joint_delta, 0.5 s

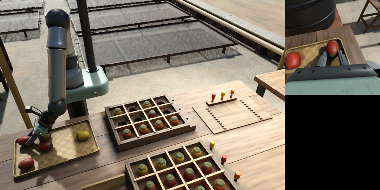R joints -2 34 -16 119 -60 43 138, 449 -242 33, -10 -70 -71, -99 14 1, 36. Torso joints 467. Base. Camera 1307 -20 802, -75 29 -59, 37 93 -1

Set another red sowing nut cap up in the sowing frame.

R590359589472717547229494 B500500500
